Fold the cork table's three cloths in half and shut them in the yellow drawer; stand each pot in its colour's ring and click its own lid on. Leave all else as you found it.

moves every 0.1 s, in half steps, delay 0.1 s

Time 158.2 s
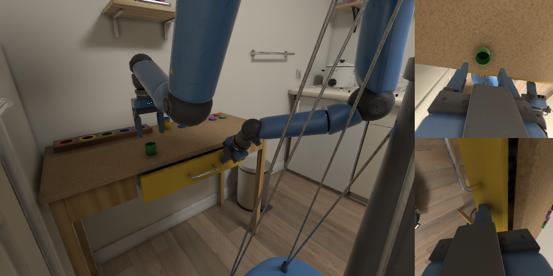C521 R514598437464578552455437563000e606526379 L447559419500600500582500557069e488519353

R489492516
R489492516
R489492516
R489492516
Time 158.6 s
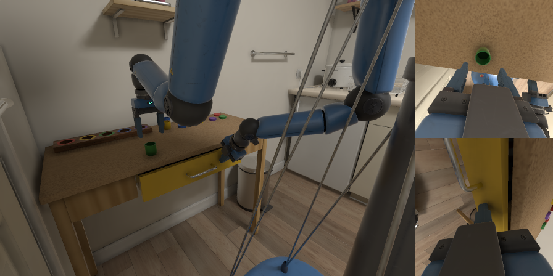C521 R513598439465578552455437563000e604526380 L446559419500600500582500557069e488519353

R487492518
R487492518
R489492516
R489492516
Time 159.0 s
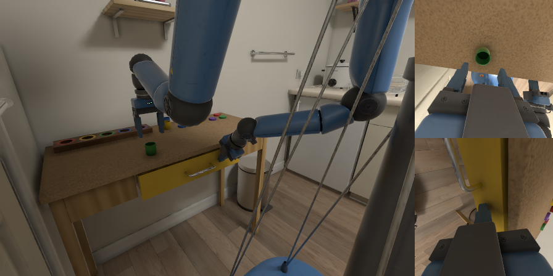C521 R511598441465578552455437563000e602526381 L447559419500600500582500557069e488519353

R489492516
R489492516
R489492516
R489492516
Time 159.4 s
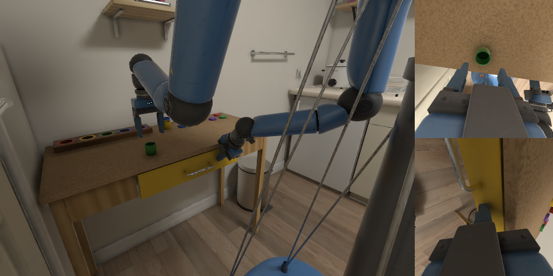C521 R510598443465578552455437563000e600526381 L447559419500600500582500557069e488519353

R489492516
R490492515
hold
hold
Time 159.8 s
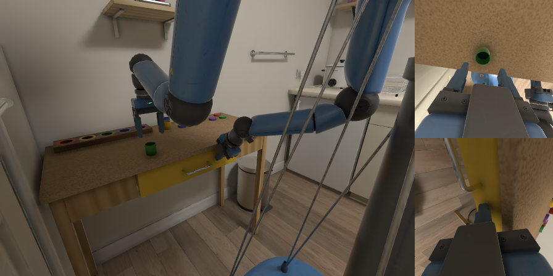C521 R509598444465578552455437563000e599527382 L446559419500600500582500557069e488519353

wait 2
R494492508
R493492510
R492492512
R492492512
R492492512
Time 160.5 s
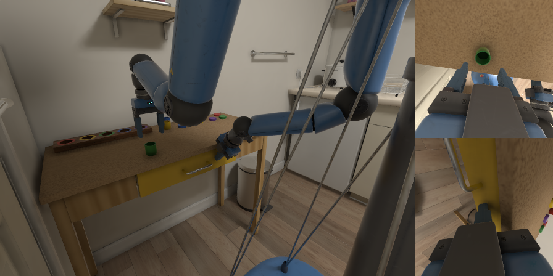C521 R509598445465578552455437563000e598527382 L447559419500600500582500557069e488519353

R491492513
R490492515
hold
R499500502500500500500
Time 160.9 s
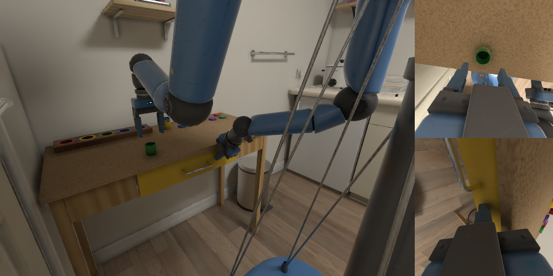C521 R509598445465578552454437563000e598527382 L447559418500600500582500557069e488519353

hold
hold
hold
hold
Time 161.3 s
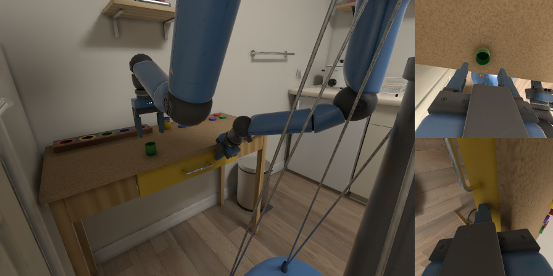C521 R508598445465578551454438563000e598527382 L446559419500600500582500557069e488519353

hold
R507498493 L498504503505500503500
R519492484 L494506505513500509496
R529486472 L491508506520500514500
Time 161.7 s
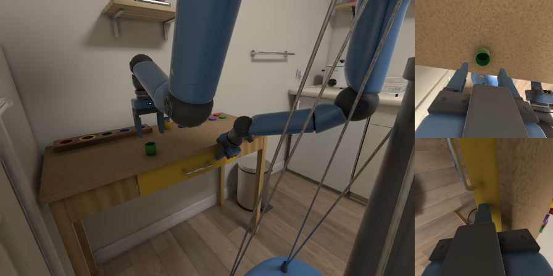C521 R510597444465578552454437563000e599527382 L446560419498600503582500557069e488519352

R538482463 L491510506525500517493
R544480465 L491510506526500518500
R544476475498500499511 L492510504523500516500
R550472491490500493500 L493512503513500509500
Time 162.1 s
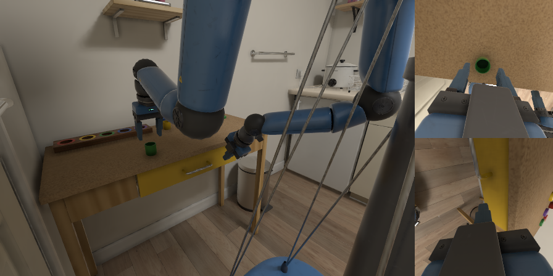C521 R518593436465578552454437563000e609526378 L444562420486597520583500557062e493523344

R557470505485502490521 L496514502505500503500
R560468515482502490500 L499514502
R562466519481502489519 L500514500
R562464519482500487500 L500514500
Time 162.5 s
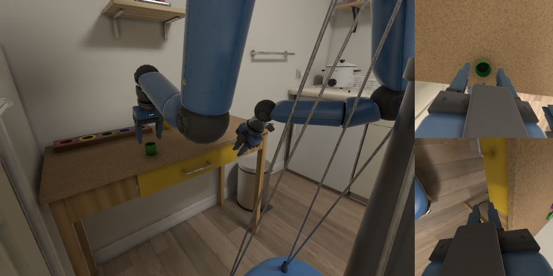C521 R531586438471586542451448570028e615524372 L443565421483596524583500556062e495524340

R562464519484500489510 L500512500500500500497
R563466522484502489500 L500512500
R563468524484502489507 L500512500
R563472532484500489500 L500510500
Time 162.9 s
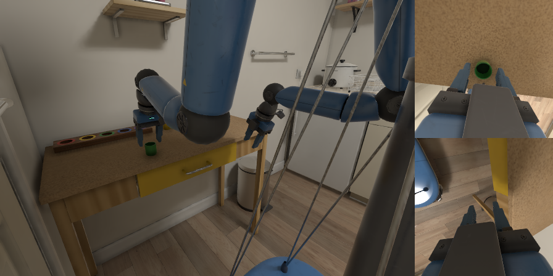C521 R545578442478593531448463576047e613523366 L443568421484596524583500556059e496524340

R562476538488500489507 L500508500
R559478541488502489500 L501508498
R561480542488502489507 L501508498
R561480542488500489500 L500508500
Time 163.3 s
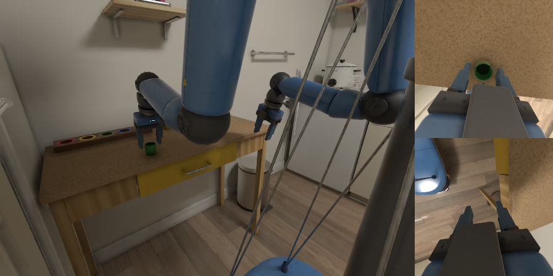C521 R559573450485597520445475580061e605525367 L443570421484596524583500556059e496524340

R560482539488500489505 L500508500
R556482539488500492500 L500506500
R549484534490500493503 L500506500
R538486526493502493500 L500504500
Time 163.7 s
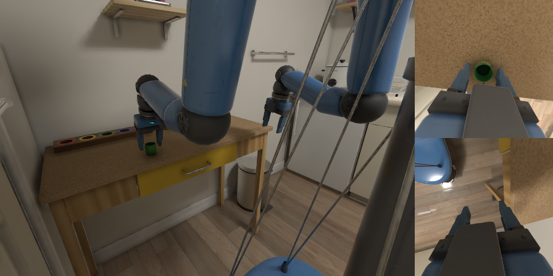C521 R571569459491599512444485581070e598526375 L443572421483596524583500556059e496524340

R526490518495502494500 L500502500
R515496510
R505498503
hold
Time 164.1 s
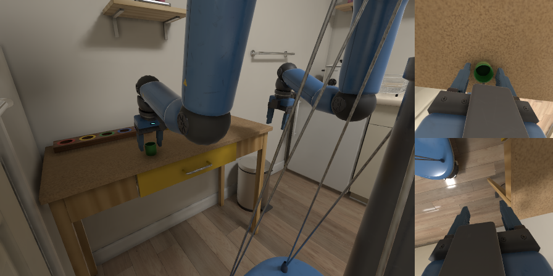C521 R576567462494599508444490582070e596527381 L443572421483596524583500556059e496524340

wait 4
R498500499
hold
hold
hold
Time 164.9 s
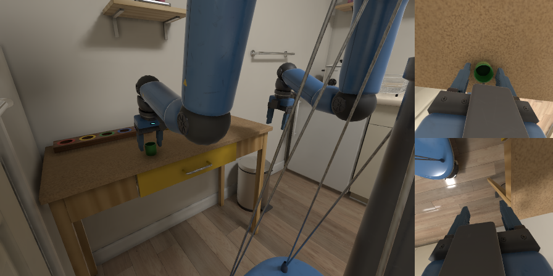C521 R576567462494599508444490582070e596527381 L443572421483596524583500556059e496524340

L500500500500500500497
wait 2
L501500498500500500497
hold
L500500500500500500497
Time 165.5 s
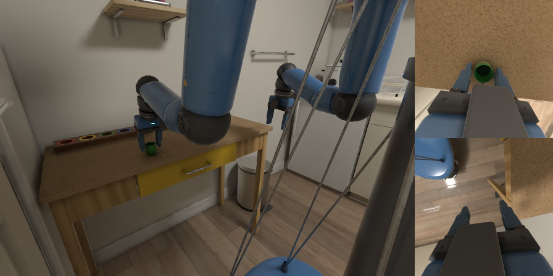C521 R576567462494599508444490582070e596527381 L443572421483596524583500556053e496524340

hold
L500498500500500500497
hold
L500500500500500500497
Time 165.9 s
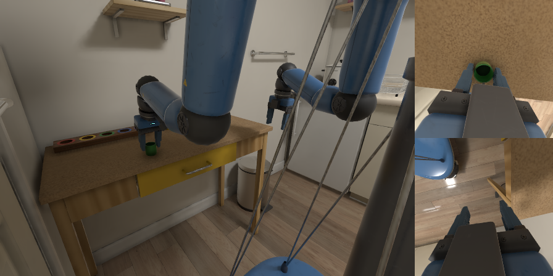C521 R576567462494599508444490582070e596527381 L443572421484596524583500556047e496524340

hold
L500500500500500500497
hold
L500498500500500500497
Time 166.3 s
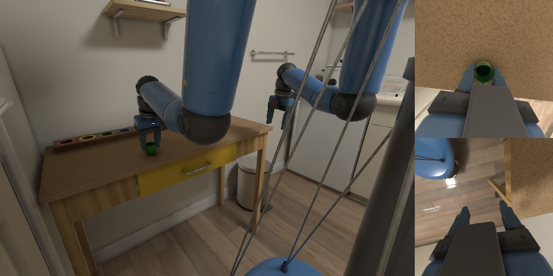C521 R576567462494599508444490582070e596527381 L443573421484596524583500556042e496524340

hold
L500500500500500500497
L500500500500500500497
L500500500500500500497
L501498498500500500497
L501498498500500500497
L500500500500500500497
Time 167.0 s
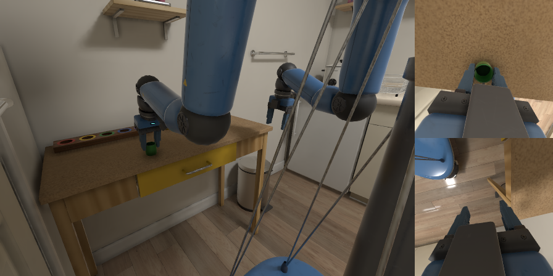C521 R576567462494599508444490582070e596527381 L443572421484596524583500556041e496524340

L500492500500500500497
L500478500500500500497
L498464496500500500497
L496450488500500500497
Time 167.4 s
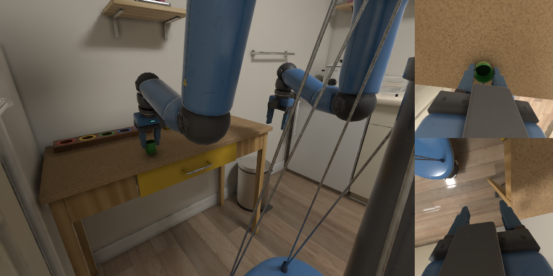C521 R576567462494599508444490582070e596527381 L443569421484596524583500556041e496524340

L494450477500498500497
L490458462500500500497
L487466452500500500497
L487472452500500500497
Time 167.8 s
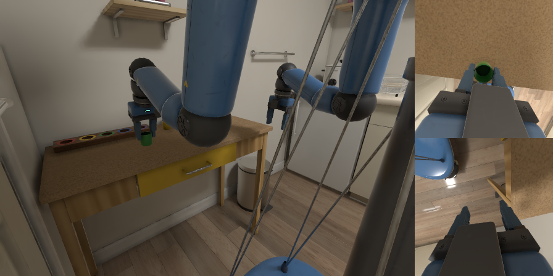C521 R576567462494599508444490582070e596527381 L442559414483596524582500557041e496525338

L490478459500500500497
L493484468500500500497
L494490481499500502497
L497498493499500502497
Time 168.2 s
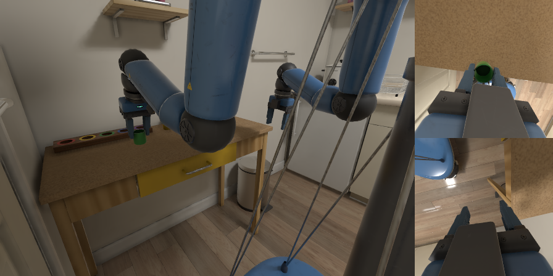C521 R576567462494599508444490582070e596527381 L440555406483595525582500557041e497525334

L498500499500500500497
L500500500500500500497
L500500500500500500497
L500500500500500500497 B501500499
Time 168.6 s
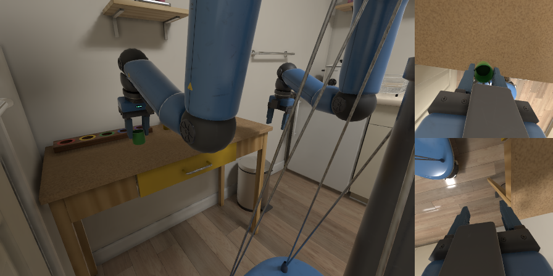C521 R576567462494599508444490582070e596527381 L439555406483595524582500557041e498525333

L500500500500500500497 B504499497
L500498500500500500497 B509497495
L501500503498500499497 B514495492
L499502504498500499497 B519494489
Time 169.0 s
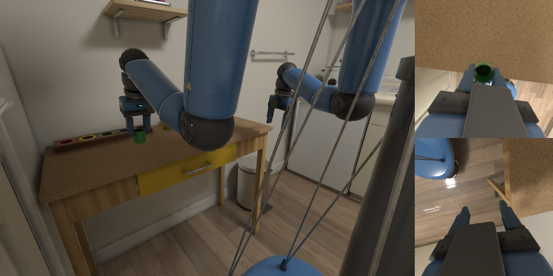C521 R577567464494599509445490583070e596527382 L439554409483595525583500556041e497525336

L499502504500500500497 B524493486
L499500502500500500497 B527491484
L500500500500500500497 B530490482
L500500500500500500497 B533489480
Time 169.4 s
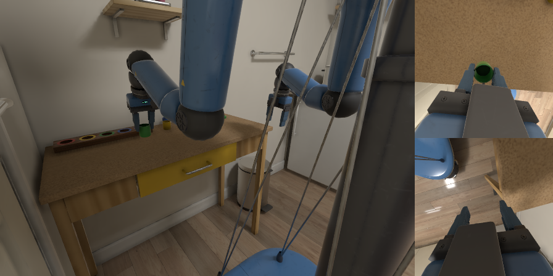C521 R579567474495599509449490585070e595527391 L439555426485596525585500552041e494525349

L502500501500500500497 B535488478
L501500503500500500497 B537487477
L502500501500500500497 B539487477
L500500500500500500497 B540487477
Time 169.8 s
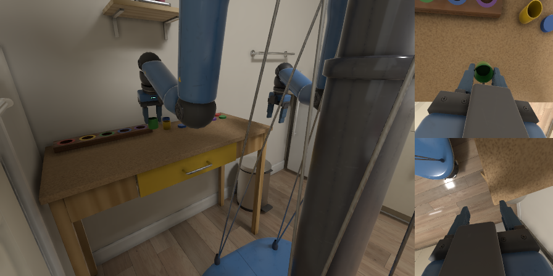C521 R584567489495599509455490589070e594527404 L442555451487596526589500546041e491525369

L500500500500500500497 B539487476
L500498500500500500497 B538487476
L501498498500500500497 B538487477
L501498498500500500497 B536488478
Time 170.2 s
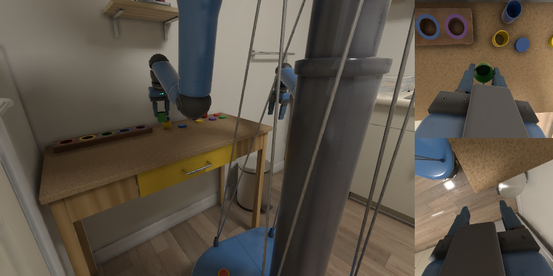C521 R591567505496599509461490592070e594527420 L445555477489596527592500539041e488525392

L500500500500500500497 B534489479
L500500500500500500497 B532490481
L501498498500500500497 B529491483
L501498498500500500497 B525492485
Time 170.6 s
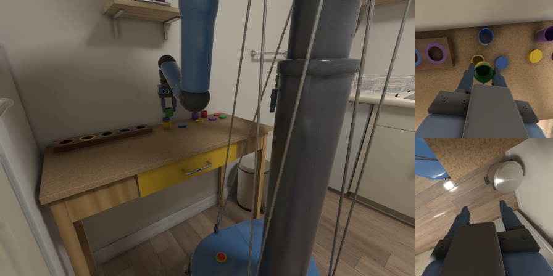C521 R597567519496599509467490594070e595527433 L450555499490596528594500534041e488525413

L499498497500500500497 B520493487
L499498497502500501497 B516495490
L501498496502500501497 B512496493
L501498496500500500497 B507498496
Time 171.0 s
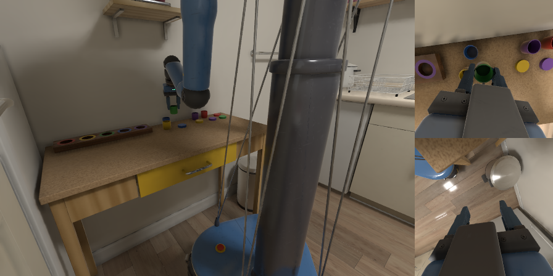C521 R601568526497599509471490595070e596527442 L454555512491595528595500530041e488525425

L499498497500500500497
L499498497500500500497
L501498498500500500497
L500498500500500500497
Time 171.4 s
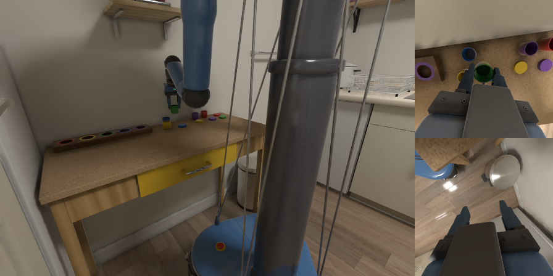C521 R601567526497599510471490595070e597527443 L454555513491596528596500530041e488525427

L500500500500500500497
L500500500500500500497
L500500500500500500497
L500500500500500500497
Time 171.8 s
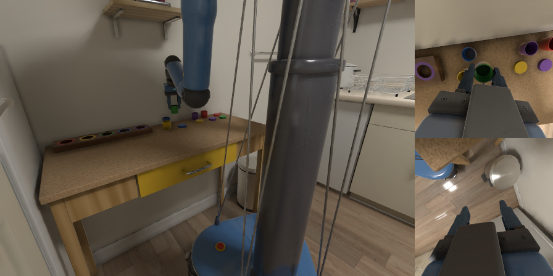C521 R602567527497599510471490595070e597527443 L454555513491596528596500530041e488525427

L500500500500500500497
L500498500500500500497
L497500497500500500497
L483500488500498500497
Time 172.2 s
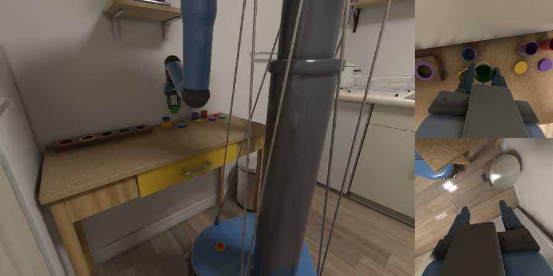C521 R601567526497599510471490595070e597527443 L454555513491596528596500530041e488525427

L468500475500494500500
L449500461499490502500
L435498453499488502497
L432498449499488502500
